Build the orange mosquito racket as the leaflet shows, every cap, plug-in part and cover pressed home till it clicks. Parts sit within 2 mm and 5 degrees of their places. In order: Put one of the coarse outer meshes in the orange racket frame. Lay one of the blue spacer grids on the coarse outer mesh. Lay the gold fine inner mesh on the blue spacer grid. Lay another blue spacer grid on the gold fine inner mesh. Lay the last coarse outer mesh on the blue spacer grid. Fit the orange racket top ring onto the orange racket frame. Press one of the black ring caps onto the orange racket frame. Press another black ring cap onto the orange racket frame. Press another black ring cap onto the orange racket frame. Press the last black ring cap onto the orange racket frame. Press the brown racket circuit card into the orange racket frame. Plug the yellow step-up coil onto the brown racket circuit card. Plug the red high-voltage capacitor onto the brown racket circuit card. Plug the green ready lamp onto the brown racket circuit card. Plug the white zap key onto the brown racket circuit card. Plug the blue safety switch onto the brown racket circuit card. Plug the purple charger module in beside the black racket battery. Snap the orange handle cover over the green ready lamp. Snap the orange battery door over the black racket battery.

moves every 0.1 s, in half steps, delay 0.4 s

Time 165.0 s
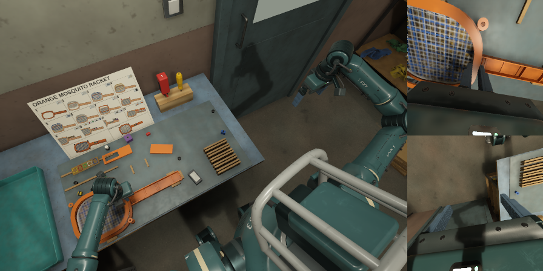C563 R608671379501600499413500451110e665646341 L429736292499600499587501549014e435668219

L501514498
L500514500
L500514500
L500514500
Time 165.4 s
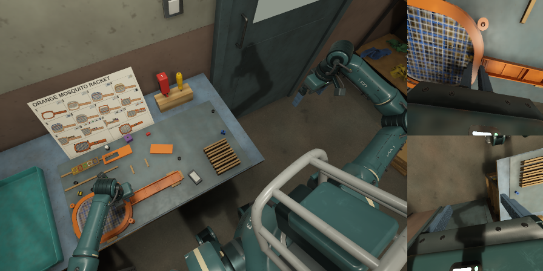C563 R608671379501600499413500451110e665646341 L429739292500600498587501549014e435668220

hold
hold
L500502500
hold
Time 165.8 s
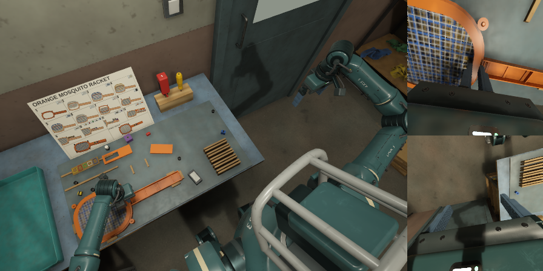C563 R608671379501600499413500451110e665646341 L429742292500600498587501549014e435669221

hold
L500500500
L500500500500500500510
L500500500500500500508
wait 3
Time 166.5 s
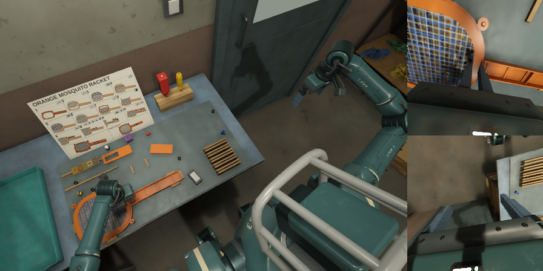C563 R608671379501600499413500451110e665646341 L429743292500600498587501549015e435670221

hold
L496476502
L489452504500500500506
L466446514
L441454522
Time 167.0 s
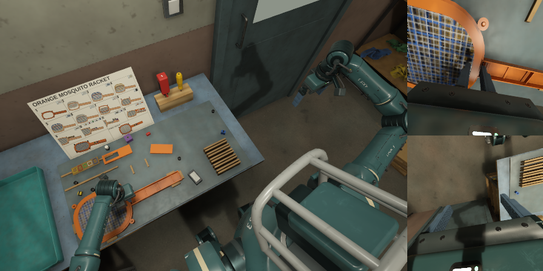C563 R608671379501600499413500451110e665646341 L429743292500600498587501549022e435670221

L422472530
L411490532
L407500534e501500557
L410506533502500501500e503500564
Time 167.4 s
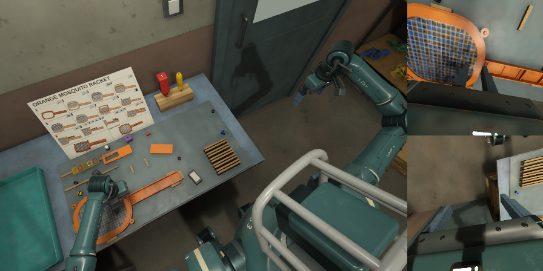C563 R608671379501600499413500451110e665646341 L424733294500600498587501549028e435668221

L413512533
L422518528
L444526519
L470532509
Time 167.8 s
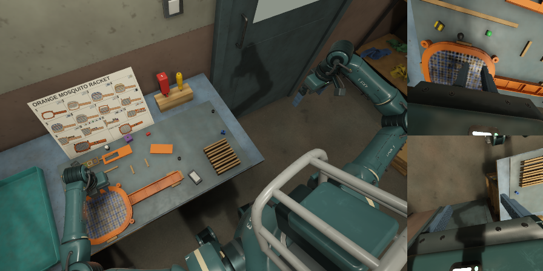C563 R608671379501600499413500451110e665646341 L405731300501600498587500550028e434668231

L488522503
hold
hold
hold
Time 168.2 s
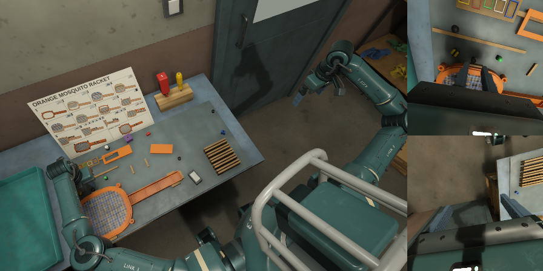C563 R608671379501600499413500451110e665646341 L391736305501600499587500550028e436670247

hold
L499518502
L499532502
L500534500
L500526500
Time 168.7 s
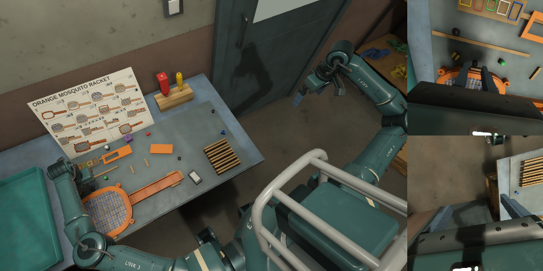C563 R608671379501600499413500451110e665646341 L390737305500600499587500549028e437671248

L500520500
L500516500
L500510500
hold
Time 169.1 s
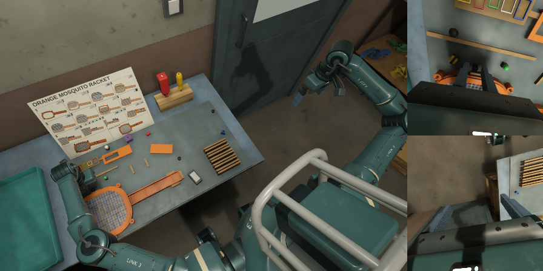C563 R608671379501600499413500451110e665646341 L390743305500600499587500550028e438673250

hold
L500500500500500500472
hold
hold
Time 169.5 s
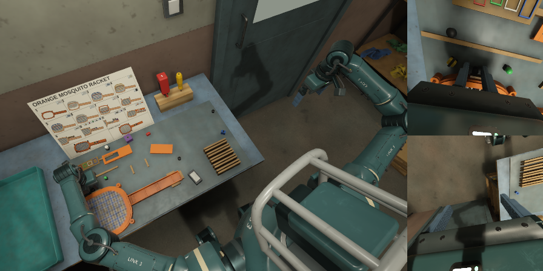C563 R608671379501600499413500451110e665646341 L390746305500600499587500549028e438675251

hold
hold
hold
hold
hold
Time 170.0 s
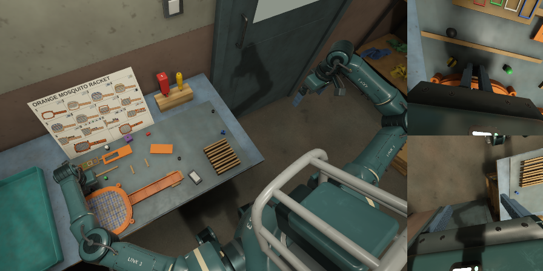C563 R608671379501600499413500451110e665646341 L390746305500600499587500550014e438675251

L500476500
L501450496
L503434474
L504436450
L507458424
L512484405
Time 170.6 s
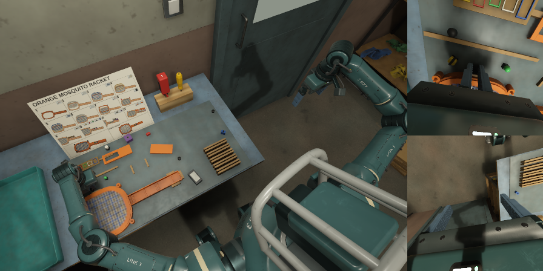C563 R608671379501600499413500451110e665646341 L390743305500600499587500549014e438674250

L512498395
L512502395
L514504396
L512504395
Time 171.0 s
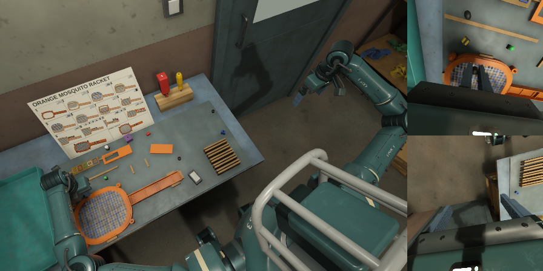C563 R608671379501600499413500451110e665646341 L391732292500600499587501550014e435668235

L511504399
L511508409
L508520435500500500500
L504530462
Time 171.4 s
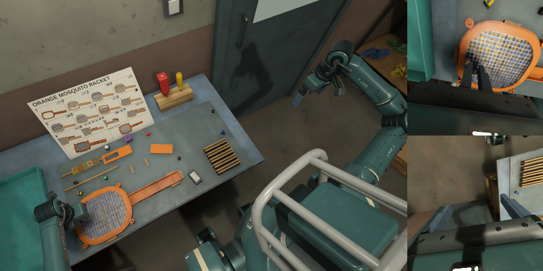C563 R608671379501600499413500451110e665646341 L395732269500600499587501549014e436665212

L501522483
hold
hold
hold
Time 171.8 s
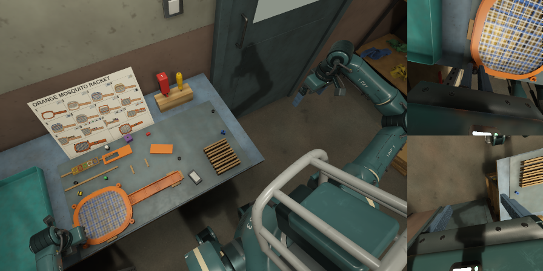C563 R608671379501600499413500451110e665646341 L397735252500600499587501550014e442661196

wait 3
L500506500
L500512500
L500516500
L500518500
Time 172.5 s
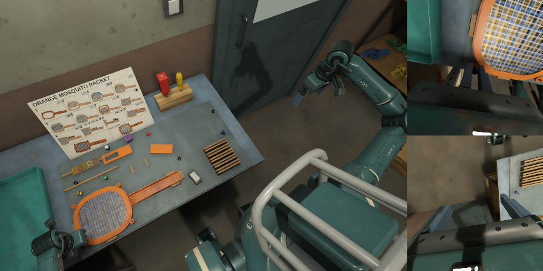C563 R608671379501600499413500451110e665646341 L397737251500600499587501549014e442661195

L500520500
L500522500
L500526500
L500530500
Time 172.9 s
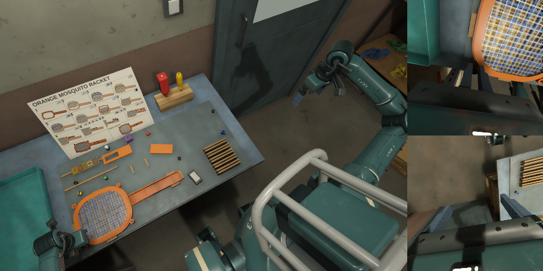C563 R608671379501600499413500451110e665646341 L397739251500600499587501549014e442662196

L499530502
hold
hold
hold
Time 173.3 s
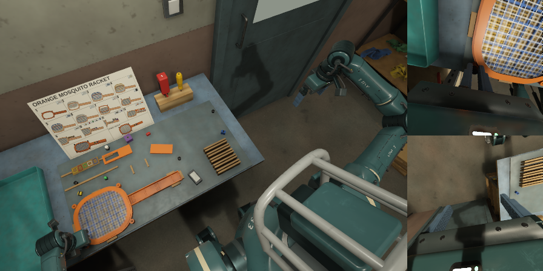C563 R609671379500600499413500451110e665646341 L397741250499600499587501550014e442662196

hold
L499520502
L499510502
L499502502
L499496502
L499494502
hold
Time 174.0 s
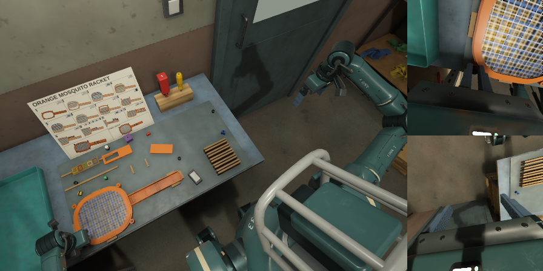C563 R609671379500600499413500451110e665646341 L397741251499600499587501550014e442662196

hold
hold
hold
hold
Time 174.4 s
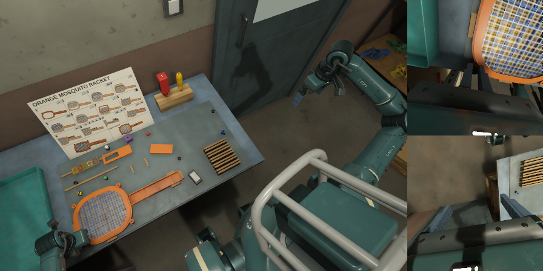C563 R608671379501600499413500451110e665646341 L397740251500600499587501549014e442662196

hold
L500502500
L500504500500500500510
L500502500500500500508
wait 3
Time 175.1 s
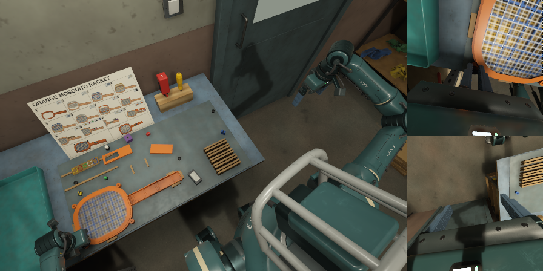C563 R608671379501600499413500451110e665646341 L397740251500600499587501549014e442662196

hold
L500478500
L505456504500500500506
L523450523
L544458545
L558474562
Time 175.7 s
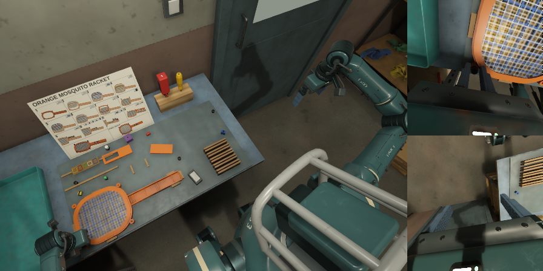C563 R608671379501600499413500451110e665646341 L397740251500600499587501549022e442662196

L567488573
L572496577
L574498577
L574498574e482508549
